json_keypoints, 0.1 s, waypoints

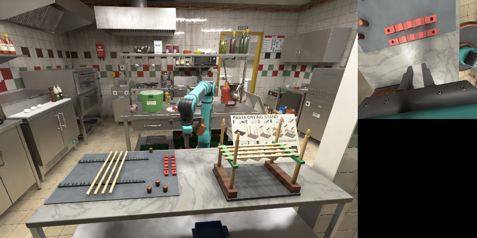R 425 -371 143, 0 0 -100, -94 34 0, 23. Base. Camera 1146 -753 589, -85 40 -34, 42 91 0
{"arm": {"points": [424.5, -371.6, 263.5, 444.8, -378.8, 143.5, 404.6, -364.1, 143.5]}, "base": [0.0, 0.0, 0.000]}

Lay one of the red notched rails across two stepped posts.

{"arm": {"points": [405.0, -431.6, 203.1, 424.7, -438.3, 83.0, 384.3, -424.2, 83.2]}, "base": [0.7, -0.7, 0.000]}
